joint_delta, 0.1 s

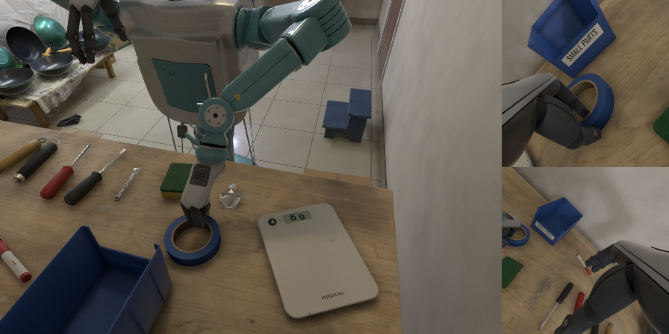R joints 148 12 -84 97 95 -97 85, 473 11 1108, 0 0 -100, 100 0 0, 96, tips 15 -12 123, 21 106 124, 4 106 125. L joints -44 138 43 102 67 -41 74, 634 250 819, 0 0 -100, -100 0 0, 5, tips 15 -31 125, 16 -59 126, 6 -43 74. Torso joints 148. Camera 989 477 1336, -70 -22 -67, -28 96 -2

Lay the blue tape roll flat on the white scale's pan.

L502500500501503499498495t503473489i505525487m500500497
